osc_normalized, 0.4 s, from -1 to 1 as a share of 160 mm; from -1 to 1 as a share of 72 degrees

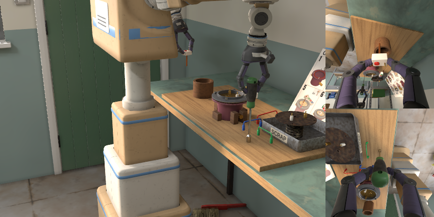R 281 -349 209, 0 9 -100, -100 2 0, 27, tips 0 -22 146, 0 22 146. L 331 270 218, 13 -46 -88, 97 26 0, 31, tips 0 24 146, 0 -23 146. Base. Camera -442 -1405 591, 34 88 -34, 93 -37 -1

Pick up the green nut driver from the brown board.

[-0.006, -0.011, -0.013, -0.052, 0.001, 0.000, 0.81, 0.000, 0.000, 0.000, 0.000, 0.000, 0.000, 0.003, 0.001, -0.001, 0.000, 0.000, 0.000, 0.75, 0.000, 0.000, 0.000, 0.000, 0.000, 0.000, 0.000, 0.000, 0.000]
